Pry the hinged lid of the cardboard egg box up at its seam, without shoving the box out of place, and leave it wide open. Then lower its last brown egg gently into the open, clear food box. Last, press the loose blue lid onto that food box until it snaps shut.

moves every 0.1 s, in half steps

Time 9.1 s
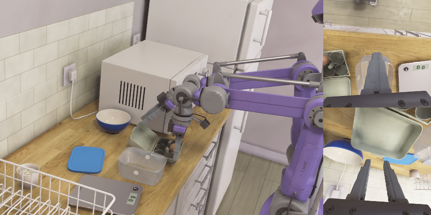C525 R501685616433574500504504400028e643614603 L536689557500600500479500402000e630611516

R414528531511520481500
R414528531511520480500
R416526531511522480500
R425526529509518483500
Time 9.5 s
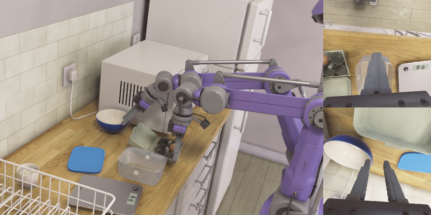C525 R482691623446583516490513401028e619625604 L536689557500600500479500402000e630611516

R439526525506514487500
R456528519505508493500
R468530513503504496500
R476532510
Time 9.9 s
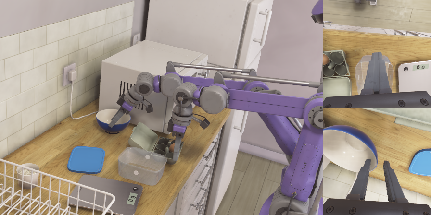C525 R472697627453585523484517403028e605636605 L536689557500600500479500402000e630611516

R482528509
R491518505
hold
hold
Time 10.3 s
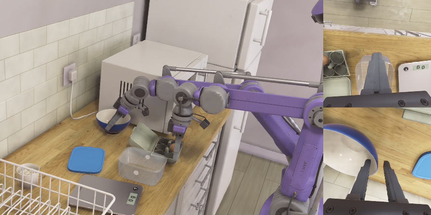C525 R469701628453585523484517403028e602639605 L536689557500600500479500402000e630611516

hold
R500500500500500500497
hold
R500500500502500500497
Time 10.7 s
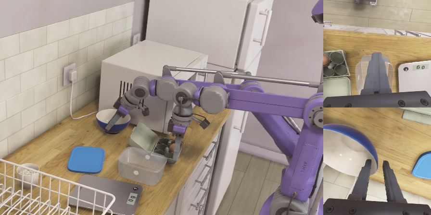C525 R470701628453585523484517403025e602639605 L536689557500600500479500402000e630611516

R500498500500500500497
R500498500500500500497
R500500502500500500497
R500502500500500500497
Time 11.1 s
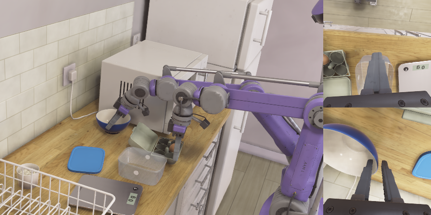C525 R470701628453585523484517403019e602639605 L536689557500600500479500402000e630611516

R500500500500500500497
R500500500500500500497
R500500500500500500497
R500500500500500500497
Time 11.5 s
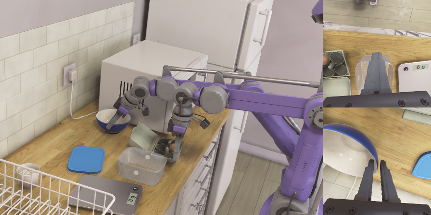C525 R470701628453585523484517403013e602639605 L536689557500600500479500402000e630611516

R500500500500500500497
R500500500500500500497
hold
R500500500500500500497
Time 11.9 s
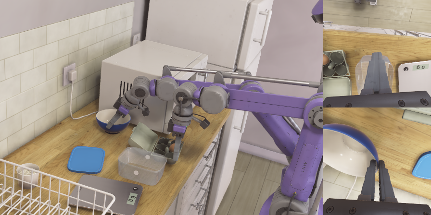C525 R470701628453585523484517403007e602639605 L536689557500600500479500402000e630611516

hold
hold
hold
R514502490
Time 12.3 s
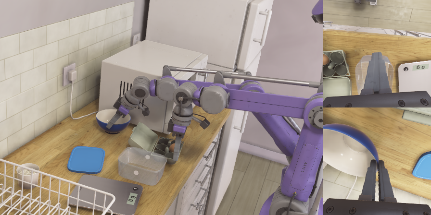C525 R470701628453585524484518403005e602639605 L536689557500600500479500402000e630611516

R527502482498500500507
R534500477
R534500479
R531500481
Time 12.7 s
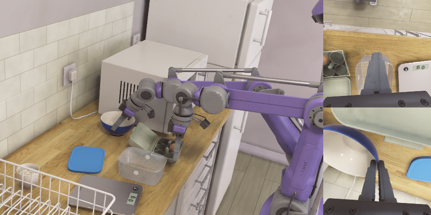C525 R476701624453585524484518403005e608633604 L536689557500600500479500402000e630611516

R529502484
R518500489
hold
hold
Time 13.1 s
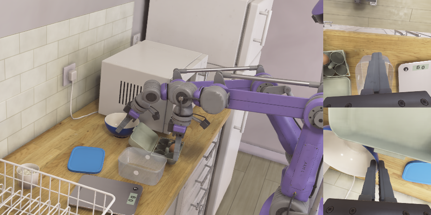C525 R480701622453585523484518403006e612630603 L536689557500600500479500402000e630611516

hold
R500500502500500500540 L478502497500502502500
R500500502500500500540 L455504493502504502500
R498500500498500500540 L433506489502506500500
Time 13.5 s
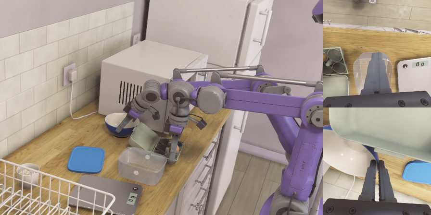C525 R480701622453585524484518403012e612630603 L531689556499600500477500403000e627611518

R500496500498500500538 L421506488500508502500
R502476498 L413506484500510502500
R509454495 L409506484502510502500
R522442491498502498500 L407508483502510502500
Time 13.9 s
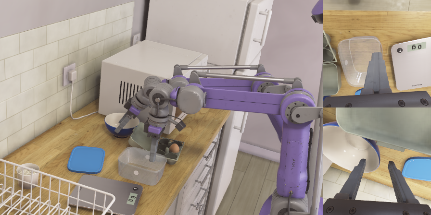C525 R481696622453585523484517403050e613629603 L513691553499600501471501404000e612613523

R538440488497502493500 L407508485499510504500
R566450482492502487500 L407506485499510504500
R589464478489504480500 L407506485501510504500
R599476473487506478500 L407506483502510502500
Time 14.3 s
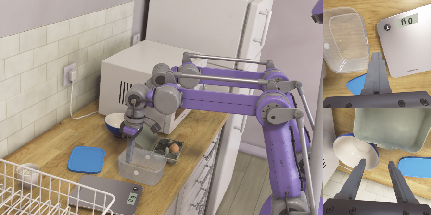C525 R494685618462590519483514402050e621623602 L493692550497600502463501407000e596618526

R604484470488506476500 L407506483502510502500
R604494470486506475500 L407508485501508504500
R604502470486504475500 L407510485499508504500
R604512468486504475500 L409512486500510502500
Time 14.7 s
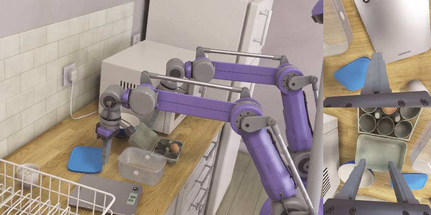C525 R513683612476596512481508402050e633617602 L475693547496600503458501409000e578628528

R600520467488506476500 L413518486502510502500
R585530473487506478500 L425532488501510504500
R568540480489504480500 L438542492501510504500
R547542487490502484500 L456542497
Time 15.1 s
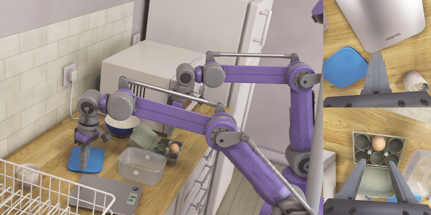C525 R535689606494600503478502402050e642614602 L457700544495600504450501413000e562643528

R528536490494502487500 L474534498500504502500
R513522496 L488520498
hold
hold
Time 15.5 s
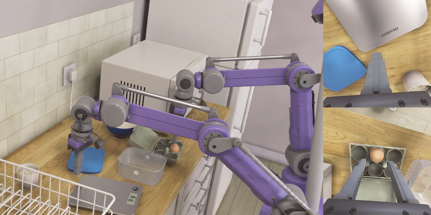C525 R538695605500600500477500403050e641615602 L453705544494600504449500414000e559647528

R500500500
R500504500
R500520500
R500538502
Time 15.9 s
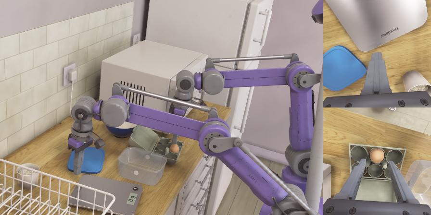C525 R538696605500600500477500403050e641615602 L453705544494600504449500414000e559647528

R500546502
R500546502
R500536500
R500524500
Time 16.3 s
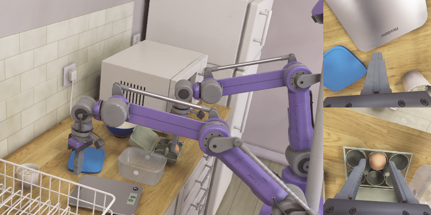C525 R538706605500600500477500403050e639615602 L453705544494600504449500414000e560647528

hold
hold
hold
R500500500500502500497
hold
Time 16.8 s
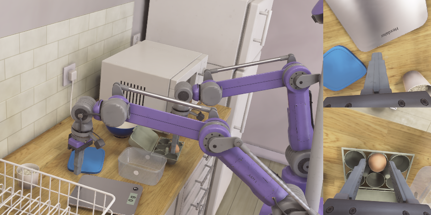C525 R538707605500600500477500403050e638616602 L453705544494600504449500414000e560647528

hold
R500500500500500500497
hold
R500500500500500500497
